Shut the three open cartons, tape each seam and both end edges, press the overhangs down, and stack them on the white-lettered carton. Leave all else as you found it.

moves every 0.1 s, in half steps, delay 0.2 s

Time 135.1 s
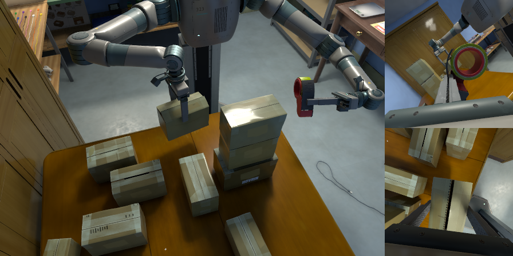C550 R482712452499600500450500587104e401641464 L608706455400500499500552585003e656696538

R636544547499448497500
R636544547499448497500
R636544547499448497500
R636544547500450500500e649528468
R636544547500450500500e653528478
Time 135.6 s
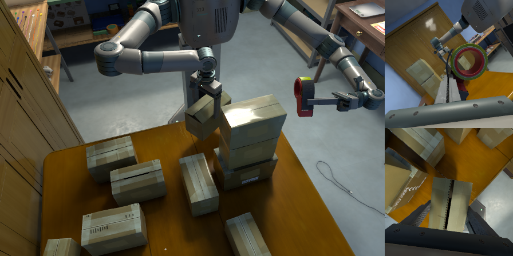C550 R513722462500600500420500560104e429645453 L609706455400500499500552585003e656697538

R636544547500448500500e652530487
R634544546499448497500e644534496
R631544547499448497500
R628544544499452497500
R616546542499456497500
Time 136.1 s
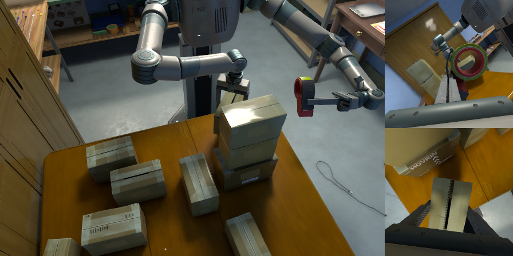C550 R538731470499600500405499531104e460651450 L609706455400500499499552585003e656696538

R601546535499462497500
R576544526499470497500
R554538519499478497500
R530528512
R515520507500494500500
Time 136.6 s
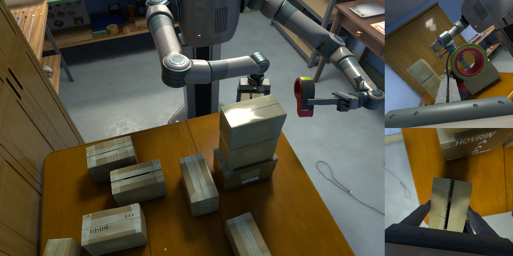C550 R560740476500600500400500504104e480658453 L609706455400500499500552585003e656696538

hold
hold
hold
hold
hold
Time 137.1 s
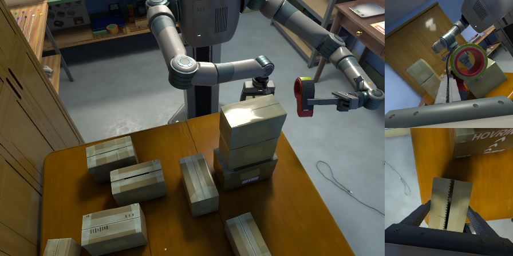C550 R563744477500600500400500499104e483660454 L609706455400500499500552585003e656696538

hold
R494498501
R493498500
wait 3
R499498502500500500518
hold
hold
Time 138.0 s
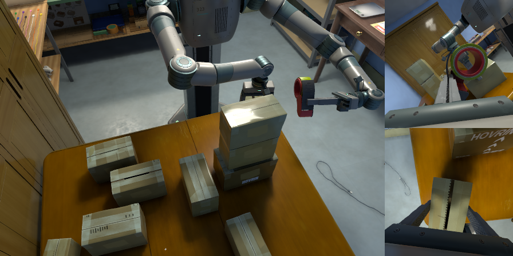C550 R562744477500600500400500500109e482660454 L609706455400500499500552585003e656696538

R496500502
hold
R496490502 L489496503
R497476501 L475498503
R492454502499500497500 L447498505
R480436502500500493500 L420500507
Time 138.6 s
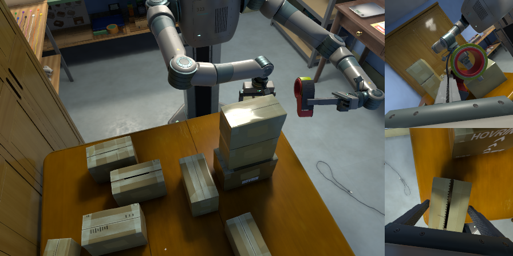C550 R562743477500600500400500500122e482660454 L608706455400500499500552585003e656697538

R460428501499500487500 L398502509
R438432501500500481500 L382502511
R420452500501500475500 L375502511e489526510
R410478500502500471500 L370502511e486526503
R410510500502500471500 L372504509e482526496
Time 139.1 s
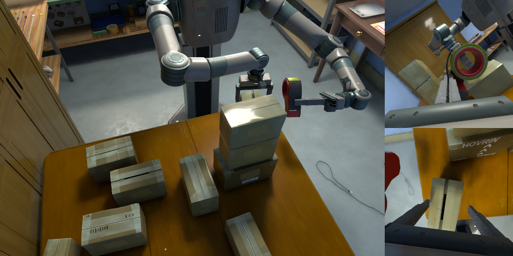C550 R554731477509600500400509499122e468653451 L589707456400500499500552585003e655702542

R415540501502500471500 L374508509e478530491
R426558501501500475500 L390518509e474530489
R441564503500500481500 L412532509
R461556502499500487500 L439546507
R479542503 L466554505
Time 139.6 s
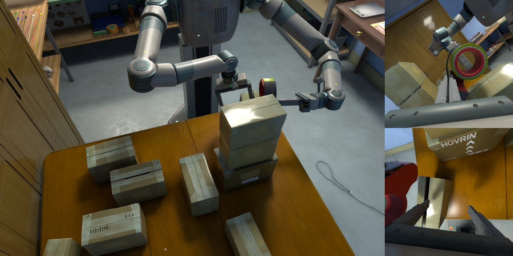C550 R539736477527596500404527500122e439663451 L567709458400500499500552585003e651707542

R492526502 L486550503
L496538502
R499504502 L496524502
hold
hold
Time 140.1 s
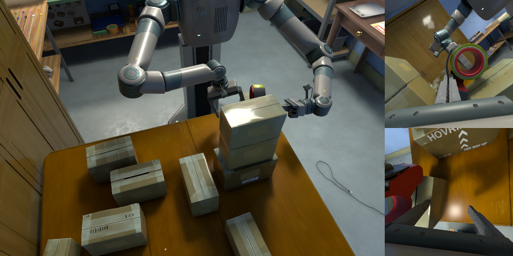C550 R536743477531595500405531499122e434668453 L561718458400500499499552585003e648712542

hold
R499504502 L499504502
R499506502 L498506503
L498506511
L497506520
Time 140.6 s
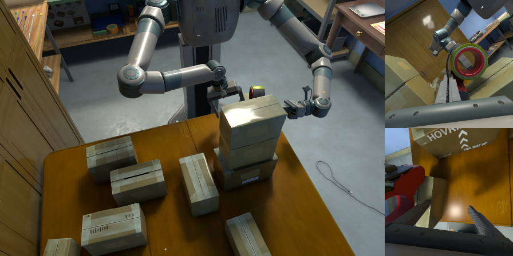C550 R536743477532595500405532499122e434668453 L561719458400500499499553585003e648712542

R497506501 L497506538
R497506501501500503500 L497506554
L497506569
L497506576
L496506578e529492559
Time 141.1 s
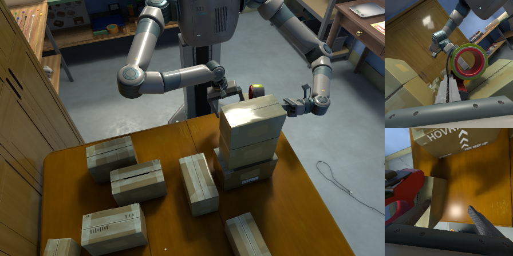C550 R536744477533594500406533499122e433669453 L561719465400499499499553585003e651713548

L497506581e531490560
L497506581e529488559
L497506581e527488559
L497506581
L497506581
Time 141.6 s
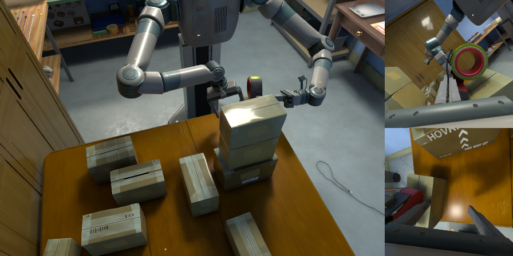C550 R536744477533594500406533499122e433669453 L561719478400499499498553585003e657711561

L497506581
L497506581
L497506581
L498506579
L498506574
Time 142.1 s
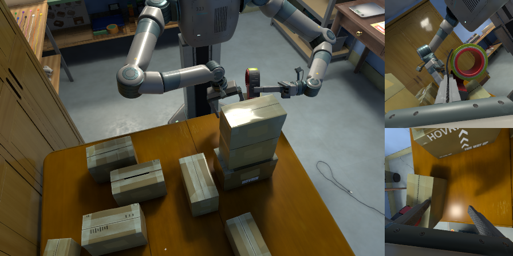C550 R536744477533594500406533499122e433669453 L561719493400499499498553585003e661708573

L499506566
L499506547
L500504531
L501494517e510482504
L508482510
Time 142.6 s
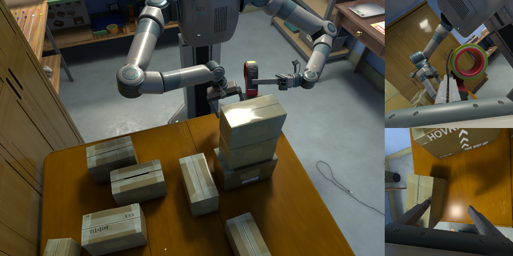C550 R536744477533594500406533499122e433669453 L561719506400499499498553585003e664705582

L532478506
R497504501 L561476505
R497494501 L594484500
R501484503 L619492491
R512468503499500509500e540464489 L633496465
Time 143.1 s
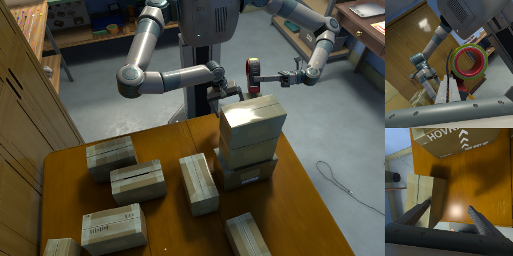C550 R536743477533594500406533499122e433669453 L567717507400501499500552585003e667699585

R528456504500500512500 L637496435
R548454502500500519500 L629496395e486520416
R566462501501500524500 L614496363e473532377
R577468501499500528500 L580496345e461538351
R582472501498500529500 L548496344e451532344
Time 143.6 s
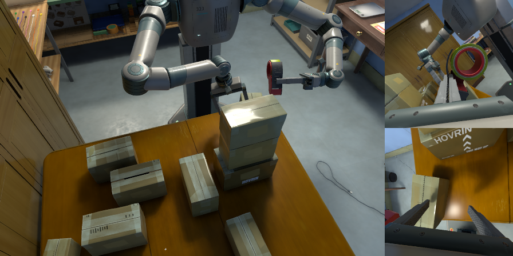C550 R543737477524597500403524499122e447661450 L595716492400500500500552585003e667698576

R580472505499500528500 L519496368
R574472506500500526500 L502494402
R561478505499500521500 L496496443
R545484504499500516500
R527490503
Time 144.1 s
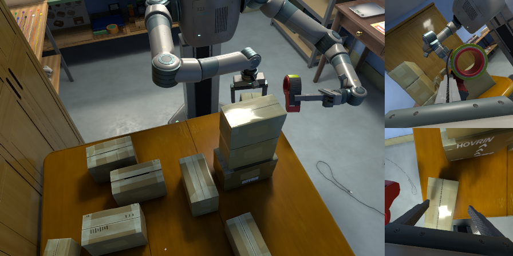C550 R558732477506600500400506500122e475653452 L602716469400500500500552585003e659703552

hold
hold
hold
L497496501
hold
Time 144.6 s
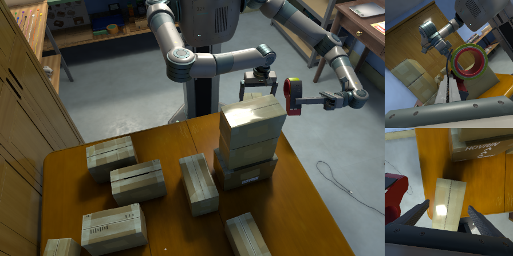C550 R562730477500600500400500499122e481651454 L602716466400500499500552585003e658703551

R499504502
R499510502
R499524502
R499538502
R499552502
R499558502
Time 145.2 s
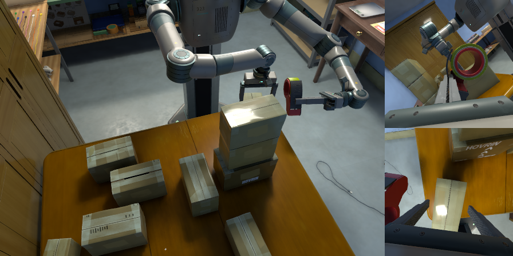C550 R563734477500600500400500499122e482654454 L602716466400500499500552585003e658703551

R499554502
R499544502
R498528503
R499514502
hold
